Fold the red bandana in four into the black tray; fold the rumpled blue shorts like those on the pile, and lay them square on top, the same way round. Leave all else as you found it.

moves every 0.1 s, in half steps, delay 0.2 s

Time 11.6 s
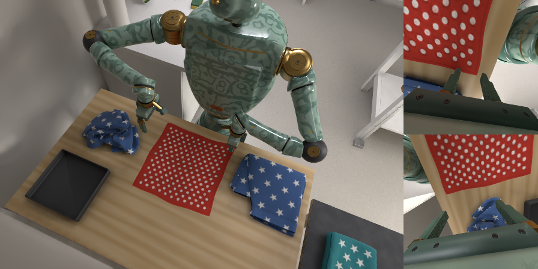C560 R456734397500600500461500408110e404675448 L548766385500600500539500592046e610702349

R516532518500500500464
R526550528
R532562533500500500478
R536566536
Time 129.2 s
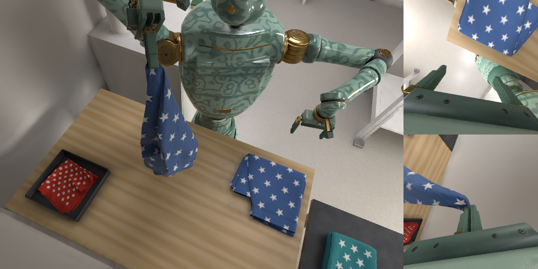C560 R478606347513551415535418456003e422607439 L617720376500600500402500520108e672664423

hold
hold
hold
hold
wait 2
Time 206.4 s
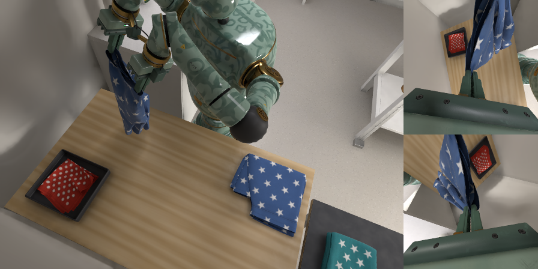C560 R438639398457590495431463437005e440608467 L460648369456590495569537563003e534629328

hold
hold
hold
hold
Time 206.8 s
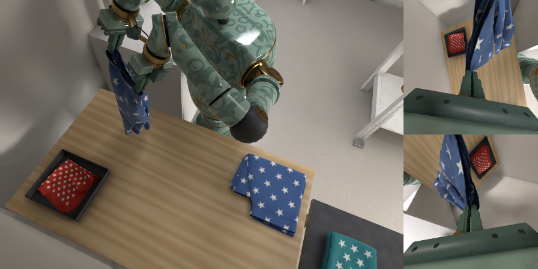C560 R438639398457590495431463437005e440608467 L460648369456590495569537563003e534629328

hold
hold
hold
hold
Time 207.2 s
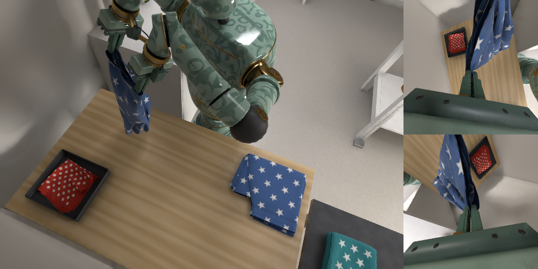C560 R438639398457590495431463437005e440608467 L460648369456590495569537563003e534629328

hold
hold
hold
hold
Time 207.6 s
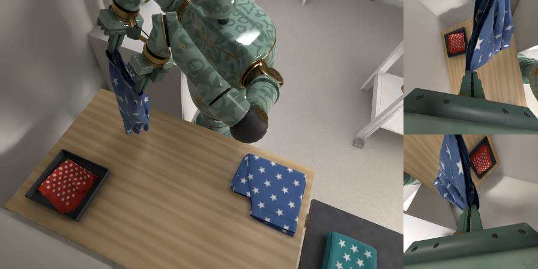C560 R438639398457590495431463437005e440608467 L460648369456590495569537563003e534629328

hold
hold
R502500501496500499500 L502496501495500496500
R502504501491500495500 L502494501492500494500
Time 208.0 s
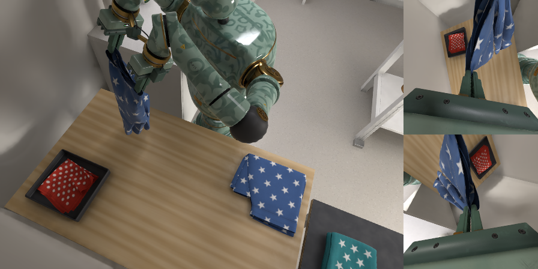C560 R438639398457590495431463437005e440608467 L460648369456590495569537563003e534629328

R500510503488500493500 L499488502488500493500
R500512503485500490500 L499486502482500491500
R500512500483500489500 L502486501482500491500
R502512501481500488500 L503486502482500491500
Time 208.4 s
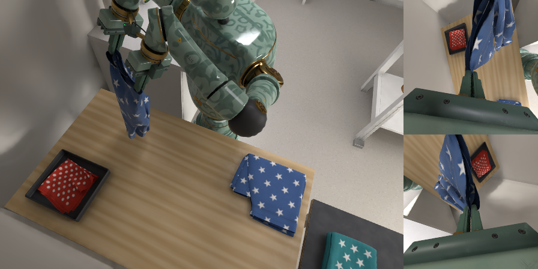C560 R438641398461591487430461441005e435611470 L460646369461591487571538559003e532624332

R503512500480500490500 L502486501482500491500
R502512501482500491500 L502484501480500490500
R502512501483500489500 L502484501480500490500
R502512501483500489500 L500484500482500491500
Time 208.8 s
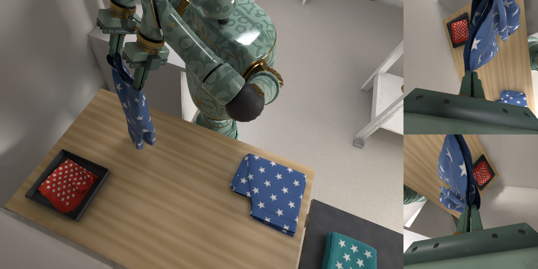C560 R438645398469591472426458447005e428617475 L460643369469591472574541553003e529617339

R502510501482500491500 L500484500482500491500
R500510500482500491500 L502484501482500491500
R502510501482500491500 L502486501483500492500
R502508501486500492500 L502488501486500492500
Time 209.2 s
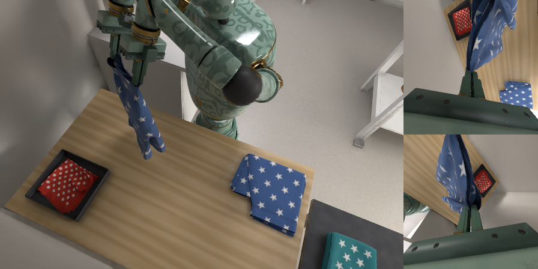C560 R438647398475589462423458452005e423624480 L460640369475589462577542548003e528611346

R500506500489500494500 L502490501489500494500
R501504498492500497500 L502492501492500497500
R503500500497500498500
L502498501498500499500
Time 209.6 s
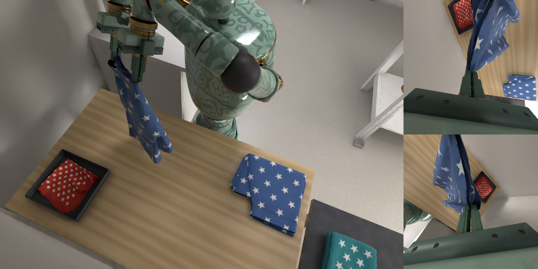C560 R438649398479586454421457456005e420628483 L460639369479587454579542544003e527608350

R502498501
hold
R502500501498500499500
hold
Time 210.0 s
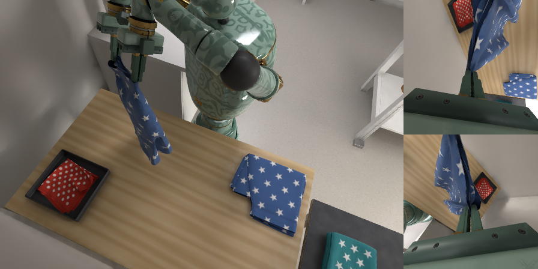C560 R438649398480586454421458456005e420628483 L460639369480586454579542544003e526608351

R502498501
hold
hold
hold
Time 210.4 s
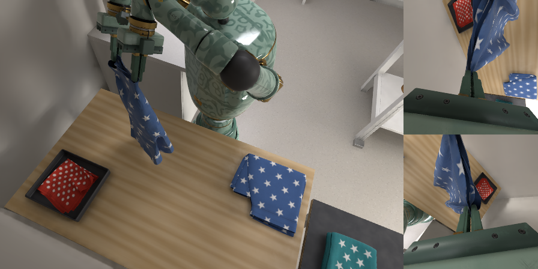C560 R438649398480586454421458456005e419629483 L460639369480586454579542544003e526608351

hold
hold
hold
hold
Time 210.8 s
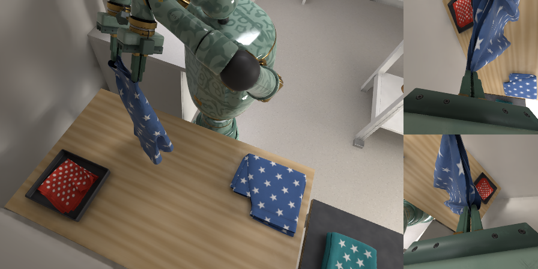C560 R438649398480586453421458456005e419629483 L460639369480586454579542544003e526608351

hold
hold
hold
hold
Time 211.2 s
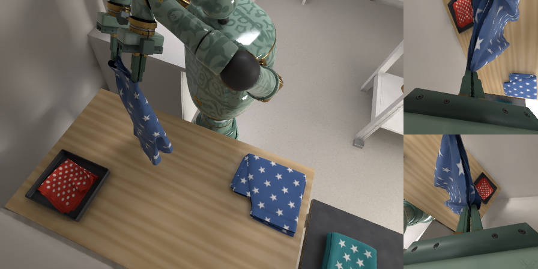C560 R438649398480586454421458456005e419629483 L460639369480586454579542544003e526608351

hold
hold
hold
hold
